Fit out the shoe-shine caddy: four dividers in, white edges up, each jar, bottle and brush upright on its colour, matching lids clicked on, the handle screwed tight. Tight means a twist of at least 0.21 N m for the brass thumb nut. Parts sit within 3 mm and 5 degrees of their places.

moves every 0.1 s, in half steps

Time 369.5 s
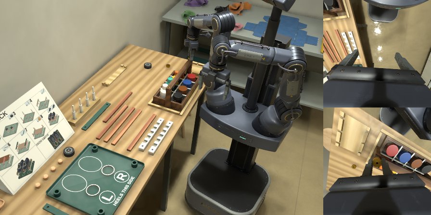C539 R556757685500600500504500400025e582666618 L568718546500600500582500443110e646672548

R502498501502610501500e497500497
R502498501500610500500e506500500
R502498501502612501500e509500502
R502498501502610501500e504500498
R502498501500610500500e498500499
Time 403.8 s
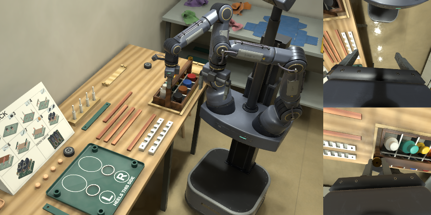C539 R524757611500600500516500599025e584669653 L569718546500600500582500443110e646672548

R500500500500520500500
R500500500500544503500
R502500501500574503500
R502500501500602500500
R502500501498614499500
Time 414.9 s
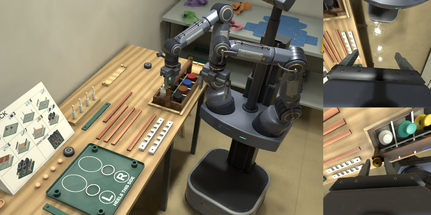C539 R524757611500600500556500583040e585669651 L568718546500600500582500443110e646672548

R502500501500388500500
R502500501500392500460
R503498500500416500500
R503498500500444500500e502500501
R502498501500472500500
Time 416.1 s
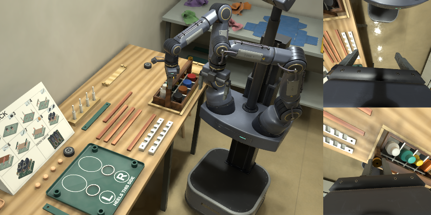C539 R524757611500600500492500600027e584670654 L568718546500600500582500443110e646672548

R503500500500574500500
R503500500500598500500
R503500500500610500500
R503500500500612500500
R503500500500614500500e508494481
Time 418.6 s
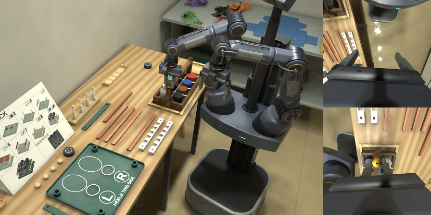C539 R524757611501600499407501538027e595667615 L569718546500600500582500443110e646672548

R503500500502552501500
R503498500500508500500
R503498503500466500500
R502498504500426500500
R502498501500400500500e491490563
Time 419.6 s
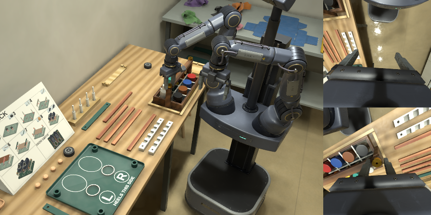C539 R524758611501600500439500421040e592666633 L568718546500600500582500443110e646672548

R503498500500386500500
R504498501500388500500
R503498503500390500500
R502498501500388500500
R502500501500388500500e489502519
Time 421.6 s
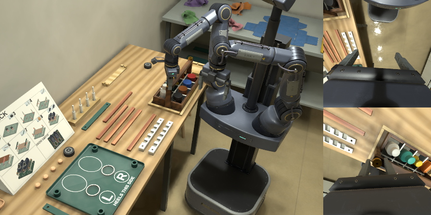C539 R524757611499600500483500599033e583670654 L568718546500600500582500443110e646672548

hold
hold
hold
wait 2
R503500500500520500500
R503500500500544500500
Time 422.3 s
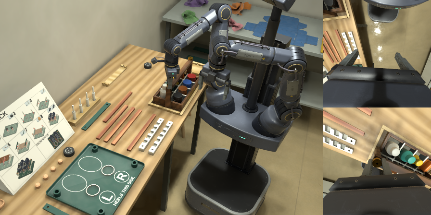C539 R524757611499600500492500600027e583670654 L568718546500600500582500443110e646672548

R503500500500574500500
R503500500500600500500
R503500500499612502500
R503500500499614502500
R503500500500612500500e508494481
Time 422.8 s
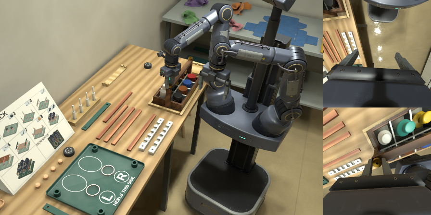C539 R524757611500600501576500565027e585669652 L568718546500600500582500443110e646672548

R503500500500614500500
R503500500499614502500
R501500498499612502500
R501500498499614502500
R501500498499612502500
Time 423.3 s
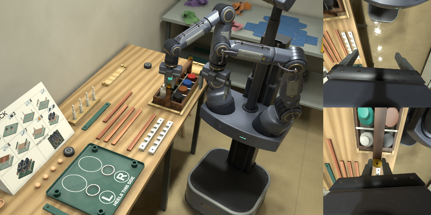C539 R524758611500600501594500465027e586668647 L569718546500600500582500443110e646672548

R501500498499612502500e509494477
R501500498499616502500
R501500498499614502500
R500500500499612502500
R500500500499614502500e511496472
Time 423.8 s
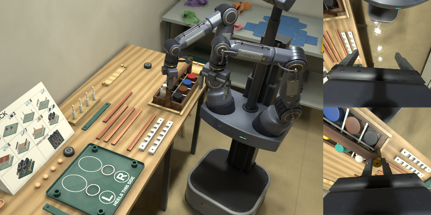C539 R525758611501600500515500401027e589667642 L569718546500600500582500443110e646672548

R500500500499614502500
R500500500499614502500
R500500500500614500500e513498463
R500500500500612500500
R502500501499612502500
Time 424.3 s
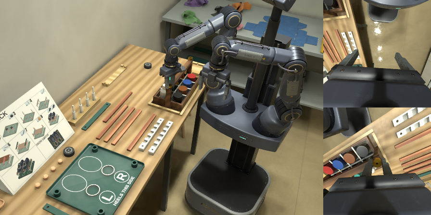C539 R524758611501600500421501439027e592666632 L569718546500600500582500443110e646672548

R502500501500614503500e517500446
R502498501500614500500
R502498501500612500500
R502498501500610500513e514510428
R502498501502588501500
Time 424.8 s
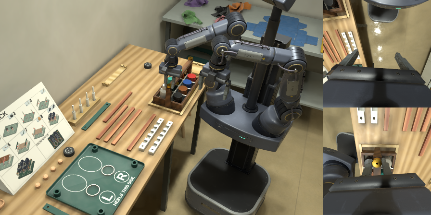C539 R524758611500600499407500537027e596667616 L568718546500600500582500443110e646672548

R503498503502552501500
R503498503500508500500
R503498503500466500500
R502500501500428500500
R502500501500402500500
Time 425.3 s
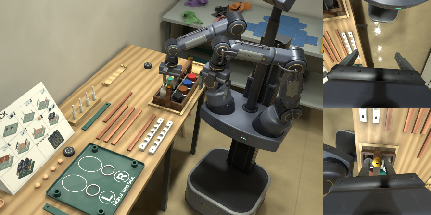C539 R524758611500600499401500515040e596667617 L569718546500600500582500443110e646672548

R502498501500390500500
R502498501500388500500e486496556
R502500501500386500500
R503500500500388500500
R503498500500386500500
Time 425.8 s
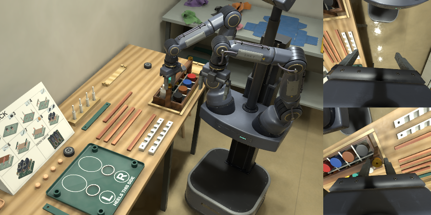C539 R524758611501600500439500421040e592666634 L568718546500600500582500443110e646672548

R502498501500390500500e488502532
R502498501500388500500
R503498500500386500500
R502498501500388500500
R503498503502388501500
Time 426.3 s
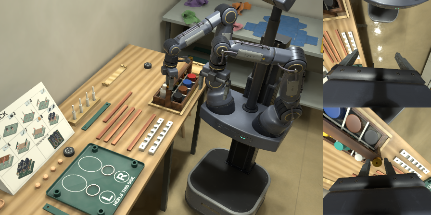C539 R524758611501600500539500408040e588667642 L568718546500600500582500443110e646672548

R504498501502386501500e494502516
R503500500500386500500
R502500501500388500500
R502498501500388500500
R503498500500386500500
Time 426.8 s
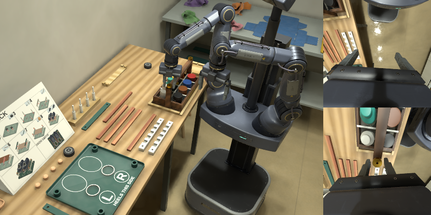C539 R524758611500600500600500491040e586668648 L568718546500600500582500443110e646672548

R503498500502388501500
R502498501502388501500
R502498501500388500500e495504509
R502498501500386500500
R503498500500386500500
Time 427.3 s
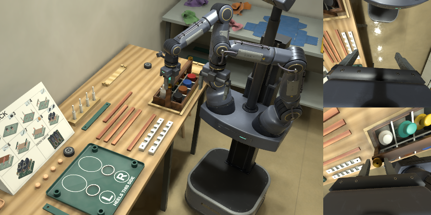C539 R524758611500600500557500582040e585669651 L568718546500600500582500443110e646672548

R503498500500386500500
R502500501500390500460
R504500501500414500500
R504498501500442500500
R503498500502472501500
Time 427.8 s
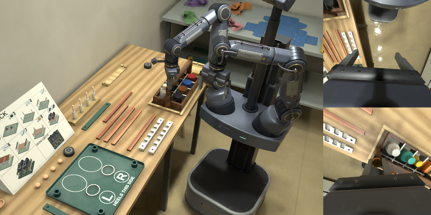C539 R524758611500600500483500599026e583670655 L568718546500600500582500443110e646672548

hold
hold
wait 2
R502498501500520500500
R502498501500544500500
R502498501499574502500e509496487
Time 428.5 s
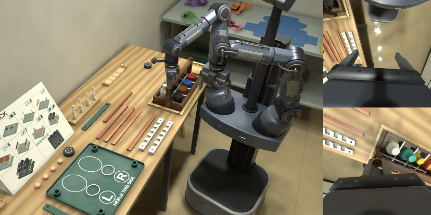C539 R524758611500600500497500600025e583670654 L568718546500600500582500443110e646672548

R502498501499598502500
R503498500500610500500
R503498500500614500500
R503498500499616502500
R503498500499612502500
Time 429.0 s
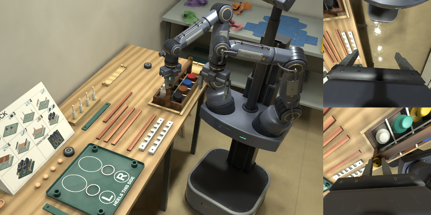C539 R524758611500600501577500564025e585669651 L568718546500600500582500443110e646672548

R503498500499612502500e508494481
R503498500499612502500
R503498500499614502500
R501498498499612502500
R500498500500614500500
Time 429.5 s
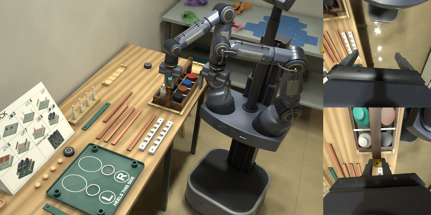C539 R524758611500600500589500455025e586667647 L568718546500600500582500443110e646672548

R500498500500614500500e511496475
R500498500499614502500
R500498500500614503500
R500498500502612501500
R500498500500612500500
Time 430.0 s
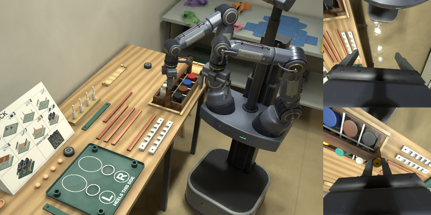C539 R524758611501600500504500400025e589667640 L569718546500600500582500443110e646672548

R502498501500614500500e513496466
R502498501500614503500
R502498501502616501500
R502498501500614500500
R502498501499612502500e516500448
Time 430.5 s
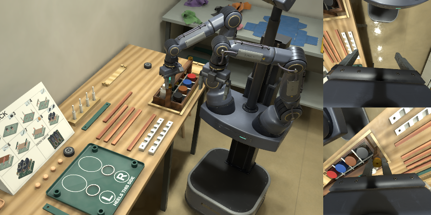C539 R524758611501600500414500449025e592666631 L568718546500600500582500443110e646672548

R502498501500612500500
R502498501500612500500
R502498501502606501515e516508432
R502498501502582501500
R502498501500552500500
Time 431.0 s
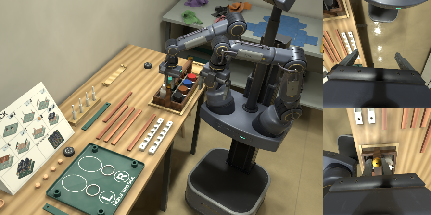C539 R524758611500600500410500543025e596667615 L568718546500600500582500443110e646672548

R502498501500510500500
R503498503500470500500
R503498503499432502500
R503498500500408500500
R503498500500398500500
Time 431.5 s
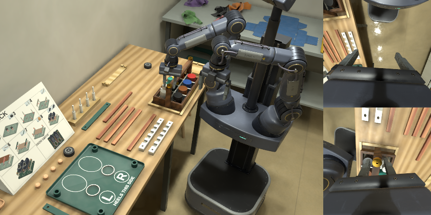C539 R524758611500600499400500508040e595666622 L569718546500600500582500443110e646672548

R502498501500398500500e490498549
R502498501500400500500
R502498501500400500500
R502500501500398500500
R502500501500400500500
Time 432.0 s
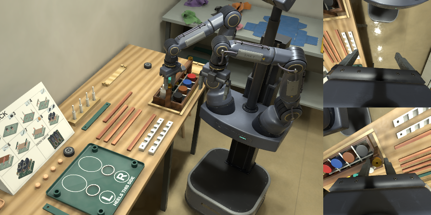C539 R524758611501600500437500423040e591666635 L568718546500600500582500443110e646672548

R503498500500400500500
R504498501502402501460e495502522
R503498503502420501500
R502498501500446500500
R503498500500472500500
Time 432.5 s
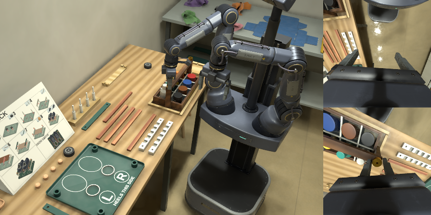C539 R524758611500600500509500400027e589667641 L568718546500600500582500443110e646672548

R503498500500492500500
hold
hold
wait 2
R503500500500520500500
R503500500500542500500
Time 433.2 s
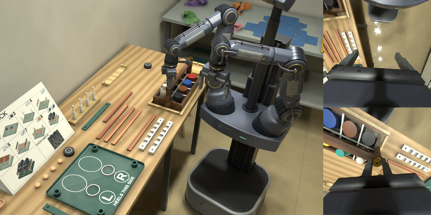C539 R524758611500600500507500400027e589667641 L568718546500600500582500443110e646672548

R503500500500570500500
R503500500500592500500e512496471
R503500500500598500500
R503500500499600502500
R503500500499600502500
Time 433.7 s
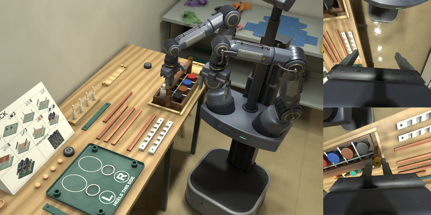C539 R524758611500600500433500426027e591666634 L568718546500600500582500443110e646672548

R503500500500602500500
R503498500500600500500e513500451
R503498500499600502500
R503498500499604502500
R503498500500600500513
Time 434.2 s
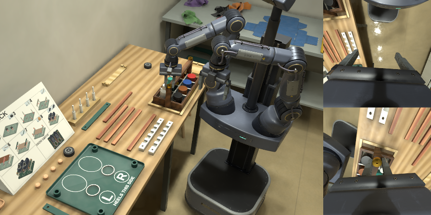C539 R524758611500600499401500512027e595666621 L568718546500600500582500443110e646672548

R503498500500580500500
R501498498500550500500e507506461
R501498498500508500500
R502498501502468501500
R502498504499432502500
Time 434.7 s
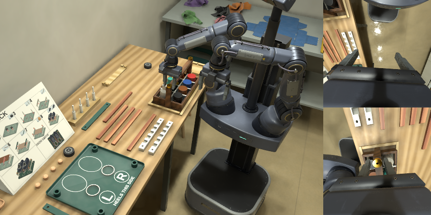C539 R524758611500600500409500540040e596667616 L568718546500600500582500443110e646672548

R503500503500410500500
R502500501500400500500
R502498501500398500500
R502498501500398500500e488498542
R502498501500400500500
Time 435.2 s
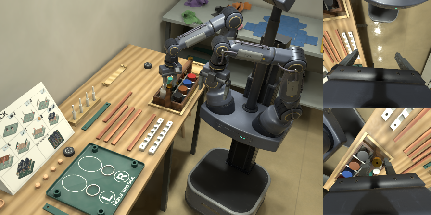C539 R524758611500600500413500451040e592666631 L568718546500600500582500443110e646672548

R503498500500402500500
R503498500500400500500
R503500503500398500500
R502500501500402500460
R503498500502422501500
